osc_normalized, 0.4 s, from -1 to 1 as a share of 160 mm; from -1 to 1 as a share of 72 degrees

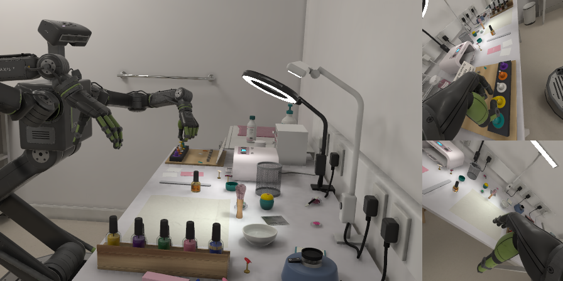R 342 -477 204, 0 0 -100, 100 0 0, 96, tips 15 -12 123, 21 106 124, 4 106 125, -13 107 122, -28 104 102. L 460 240 55, -12 -8 -99, -51 86 -1, 5, tips 17 -33 107, 18 -61 108, 6 -43 73, -10 -40 65, -22 -39 60. Base. Camera 741 -1560 455, -9 97 -21, 100 9 3

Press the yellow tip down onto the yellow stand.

[0.000, 0.000, 0.000, 0.000, 0.000, 0.000, -1.00, 0.000, 0.000, 0.000, 0.000, 0.000, 0.000, 0.000, 0.000, 0.000, 0.000, 0.000, 0.000, 0.000, 0.000, 0.000, -0.006, 0.001, -0.002, 0.037, -0.059, 0.000, 0.99, 0.000, -0.031, -0.003, 0.008, 0.030, 0.001, 0.000, 0.001, 0.006, 0.000, 0.000, 0.000, 0.000, 0.000, 0.000, 0.000, 0.000, 0.000]
